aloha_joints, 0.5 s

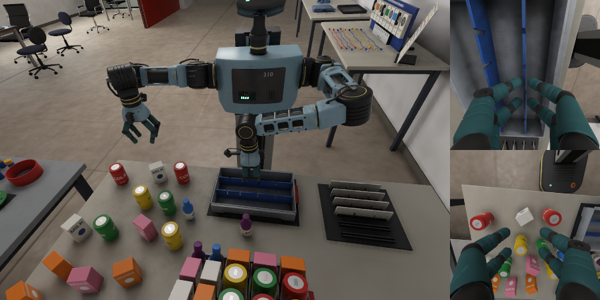R joints 110 96 -87 124 101 -110 -61, 331 -400 230, 0 0 -100, 0 100 0, 45, tips 19 -30 131, 19 31 131, -19 31 131, -19 -31 131. L joints 94 11 -103 106 -92 83 -91, 360 -18 68, 5 10 -99, -99 11 -4, 8, tips 18 12 130, 19 -13 130, -19 -12 131, -19 11 130. Torso joints 673. Base. Camera 937 -33 703, -75 -11 -66, -9 99 -6
[1.648, 0.184, -1.801, 1.850, -1.599, 1.446, -1.582, 0.07, 0.018, 0.012, 0.130, 0.019, -0.013, 0.130, -0.019, -0.012, 0.131, -0.019, 0.011, 0.130, 1.921, 1.681, -1.520, 2.157, 1.767, -1.923, -1.060, 0.40, 0.019, -0.030, 0.131, 0.019, 0.031, 0.131, -0.019, 0.031, 0.131, -0.019, -0.031, 0.131, 0.673, 0.000, 0.000, 0.000]

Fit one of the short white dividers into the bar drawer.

[1.737, 0.718, -1.841, 2.195, -1.600, 1.434, -1.771, 0.12, 0.018, 0.015, 0.131, 0.019, -0.015, 0.131, -0.019, -0.014, 0.130, -0.019, 0.014, 0.130, 1.922, 1.681, -1.519, 2.156, 1.767, -1.924, -1.062, 0.40, 0.019, -0.030, 0.131, 0.019, 0.031, 0.131, -0.019, 0.031, 0.131, -0.019, -0.031, 0.131, 0.673, 0.000, 0.000, 0.000]
